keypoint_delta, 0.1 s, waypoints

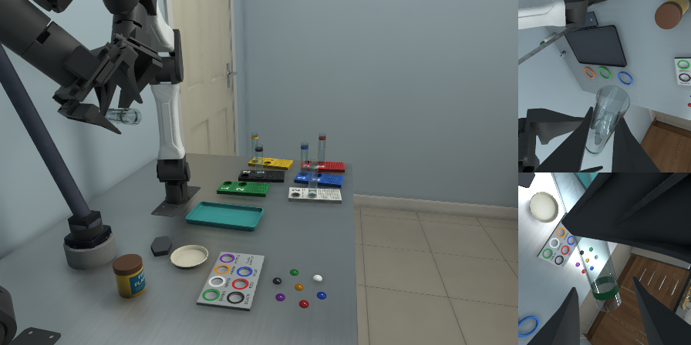R -205 112 532, 58 71 40, 48 -69 54, 55. L -247 123 585, 8 71 -69, 67 48 57, 24. Camera 453, 0 37 93, 100 1 0

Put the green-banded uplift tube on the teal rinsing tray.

R496495497502500501501500501 L501500500495498497501502503
